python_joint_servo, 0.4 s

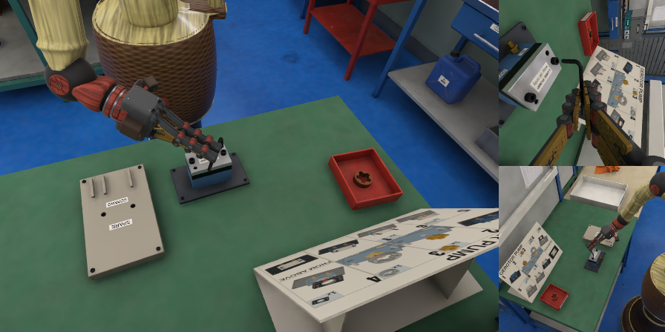R joints 11 10 50 98 90 63 -69, 557 153 138, 32 85 -42, 11 41 91, 5. Torso joints 263. Base. Camera 953 166 619, -59 11 -80, 11 99 5
arm.servo_j([0.189, 0.180, 0.877, 1.719, 1.572, 1.106, -1.208])
arm.gripper.move(0.005)
torso.move(0.263)
base.move(0.000, 0.000, 0.000)

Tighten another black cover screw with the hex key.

arm.servo_j([0.190, 0.378, 0.765, 1.488, 1.185, 1.313, -1.149])
arm.gripper.move(0.000)
